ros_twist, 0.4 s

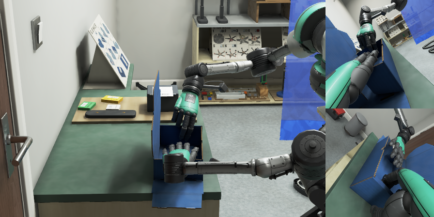R 507 -93 39, 27 10 -96, 7 99 12, 24, tips 15 27 124, 24 66 126, 6 66 125, -10 37 63, -21 39 60. L 513 125 1, -14 -46 -88, -2 89 -46, 27, tips 52 -106 74, 27 -143 97, 4 -153 102, -18 -145 98, -40 -123 85. Base. Camera 590 1396 682, -1 -94 -35, -100 1 -1

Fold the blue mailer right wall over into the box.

right_twist: {linear: {x: 0.001, y: -0.001, z: 0.021}, angular: {x: 0.00, y: 0.00, z: 0.00}}
right_gripper: {position: 0.013}
right_thumb: {thumb_x: 0.001, thumb_y: 0.014, thumb_z: 0.001}
right_index: {index_x: 0.000, index_y: -0.019, index_z: 0.000}
right_middle: {middle_x: 0.000, middle_y: -0.012, middle_z: 0.000}
right_ring: {ring_x: 0.002, ring_y: -0.002, ring_z: -0.021}
right_little: {little_x: 0.000, little_y: 0.000, little_z: 0.000}
left_twist: {linear: {x: 0.000, y: 0.000, z: 0.000}, angular: {x: 0.00, y: 0.00, z: 0.00}}
left_gripper: {position: 0.029}
left_thumb: {thumb_x: 0.003, thumb_y: 0.004, thumb_z: 0.001}
left_index: {index_x: 0.000, index_y: 0.000, index_z: 0.000}
left_middle: {middle_x: 0.000, middle_y: 0.000, middle_z: 0.000}
left_ring: {ring_x: 0.000, ring_y: 0.000, ring_z: 0.000}
left_little: {little_x: 0.000, little_y: 0.000, little_z: 0.000}
cmd_vel: {linear: {x: 0.000, y: 0.000}, angular: {z: 0.000}}
